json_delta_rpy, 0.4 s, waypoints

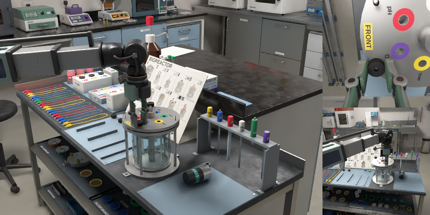R 587 -414 997, 0 0 -100, 100 3 0, 25. Base. Camera -18 -1361 1501, 55 75 -38, 80 -60 -2

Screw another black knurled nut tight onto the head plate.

{"arm": {"position": {"x": 0.4, "y": 1.2, "z": 0.5}, "rotation": {"roll": 0.0, "pitch": 0.0, "yaw": -62.3}, "grip": 0.00}}
